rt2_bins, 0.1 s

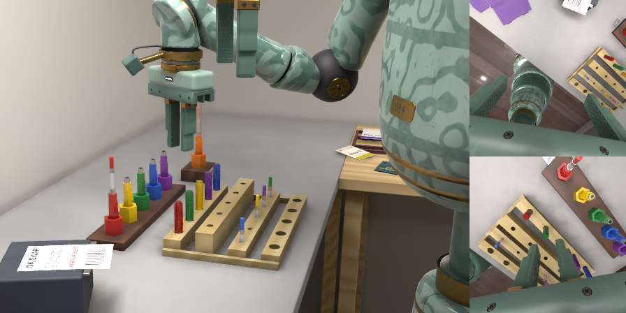R 377 -316 968, 1 0 -100, 56 -83 1, 24. L 346 -42 1139, 0 0 -100, 0 -100 0, 110. Base. Camera 506 709 1238, -20 -94 -28, -98 21 2

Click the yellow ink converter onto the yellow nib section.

0 111 127 122 128 128 128 200 128 128 128 128 128 128 0 128 128 128
